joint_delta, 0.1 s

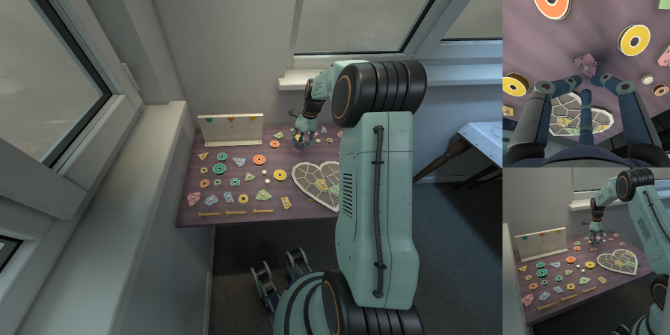R joints 24 33 79 6 58 72, 510 -236 76, 0 0 -100, -16 -99 0, 18, tips 0 -16 147, 15 8 147, -15 9 147. Torso joints 150. Base. Camera 53 184 632, 57 -21 -79, -35 -94 0

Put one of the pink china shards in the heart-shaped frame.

R497511488500496497499i500500500m501499499
